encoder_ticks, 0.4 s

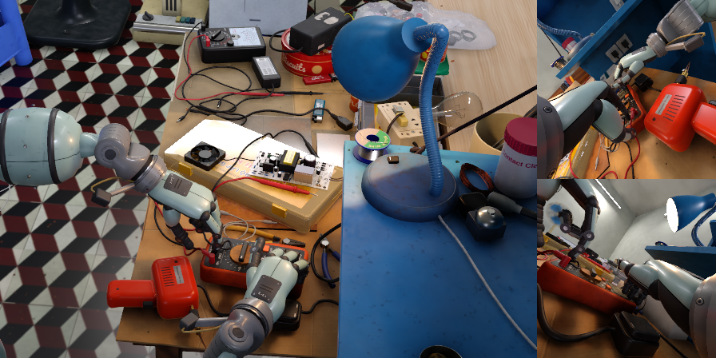R joints 29 13 -50 82 -40 -26 72, 661 20 36, 67 27 -69, 66 22 72, 0, tips 64 91 85, 23 62 117, 6 63 124, -13 58 118. L joints 47 44 -55 93 75 -44 -26, 597 150 58, 20 -14 -97, -52 83 -22, 18, tips 15 -25 124, 14 -71 125, 7 -43 74, -10 -40 66. Torso joints 251. Camera -59 -654 1029, 55 55 -62, 74 -67 6
2384,2194,1479,2976,1595,1753,2872,0,64,91,85,23,62,117,6,63,124,-13,58,118,2579,2548,1418,3107,2898,1548,1749,18,15,-25,124,14,-71,125,7,-43,74,-10,-40,66,251

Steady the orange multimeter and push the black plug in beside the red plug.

2385,2193,1478,2970,1599,1753,2872,0,64,91,85,23,62,117,6,60,122,-12,56,117,2574,2545,1393,3086,2901,1565,1736,3,15,-25,124,15,-64,125,7,-43,74,-10,-40,66,250
